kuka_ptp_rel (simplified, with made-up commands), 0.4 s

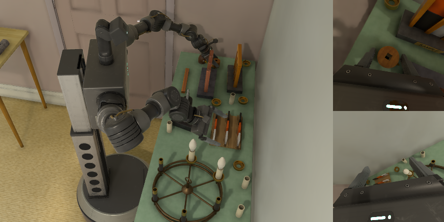R joints -13 128 36 136 -57 -15 14, 515 -373 422, 81 -4 -58, -33 -86 -40, 110. L joints 74 57 -94 68 -30 -6 -86, 693 526 36, 64 -4 -77, -7 -100 0, 71. Torso joints 718. Base. Camera 232 -1227 1467, 5 68 -73, 100 -6 1

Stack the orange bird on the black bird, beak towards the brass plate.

L: PTP_REL {A1 -0.01, A2 -0.11, A3 -0.02, A4 -0.34, A5 -0.02, A6 0.27, A7 -0.11}
L: GRIP(40.8)
